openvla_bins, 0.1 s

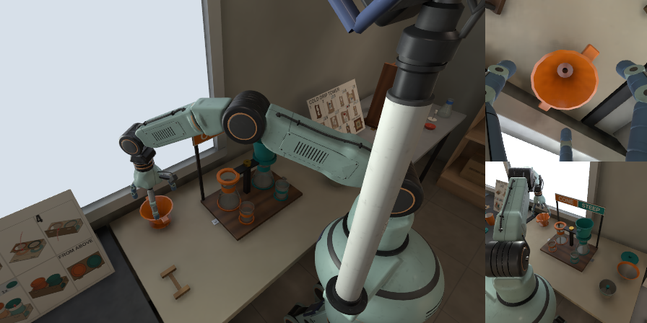R -302 130 947, 1 77 64, -68 47 -56, 136, tips 0 -76 147, 66 38 147, -66 38 147. Base. Camera 841, 0 -77 -64

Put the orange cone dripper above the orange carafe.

128 128 129 128 128 128 244 128 128 128 128 128 128 128 128 128 128 128 128
